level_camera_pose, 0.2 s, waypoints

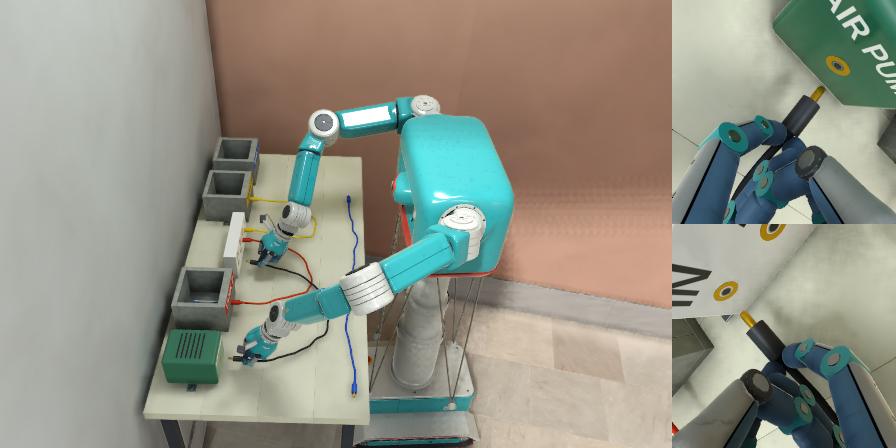R -195 1324 1266, -53 84 -10, 85 52 -8, 0, tips 0 24 80, 8 0 123, 0 -6 96, -8 0 123. L -200 1321 907, -53 85 0, -85 -53 1, 0, tips 0 -23 79, 7 0 122, 0 6 96, -8 0 122. Base. Camera 1373, 2 67 74, 100 -3 0
R451831566447584490585552492000t500500500i500500500m500500500r500500500 L450830477447585500415447501000t500500500i500500500m500500500r500500500 B500500500

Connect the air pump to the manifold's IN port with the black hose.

R449832566447584490585552492000t500500506i487500492m500492488r514500492 L448831477447585500415447501000t500500506i486500492m500508487r514500492
